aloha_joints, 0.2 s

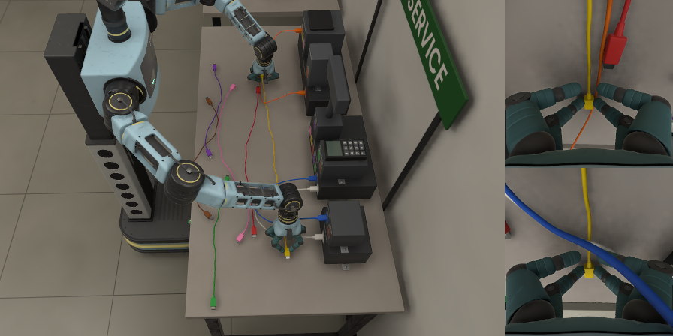R joints 78 53 -101 60 78 -70 9, 543 -492 13, 1 -26 -97, 100 6 0, 17, tips 19 -17 109, 19 17 109, -19 14 130, -19 -13 130. L joints 79 40 -102 89 73 -83 56, 496 247 13, -1 26 -97, -100 -5 0, 17, tips 19 17 109, 19 -16 109, -19 -13 130, -19 14 129. Torso joints 742. Base. Camera 415 -981 1270, 2 53 -85, 100 -3 1
[1.382, 0.705, -1.786, 1.545, 1.269, -1.442, 0.970, 0.15, 0.019, 0.017, 0.109, 0.019, -0.016, 0.109, -0.019, -0.013, 0.130, -0.019, 0.014, 0.129, 1.362, 0.929, -1.761, 1.045, 1.365, -1.225, 0.149, 0.16, 0.019, -0.017, 0.109, 0.019, 0.017, 0.109, -0.019, 0.014, 0.130, -0.019, -0.013, 0.130, 0.742, 0.000, 0.000, 0.000]

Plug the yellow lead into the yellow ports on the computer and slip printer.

[1.412, 0.726, -1.769, 1.585, 1.285, -1.480, 0.975, 0.15, 0.019, 0.017, 0.109, 0.019, -0.016, 0.109, -0.019, 0.000, 0.124, -0.019, 0.000, 0.124, 1.411, 1.051, -1.757, 1.239, 1.330, -1.280, 0.211, 0.16, 0.019, -0.017, 0.109, 0.019, 0.017, 0.109, -0.019, 0.000, 0.124, -0.019, 0.000, 0.124, 0.742, 0.000, 0.000, 0.000]
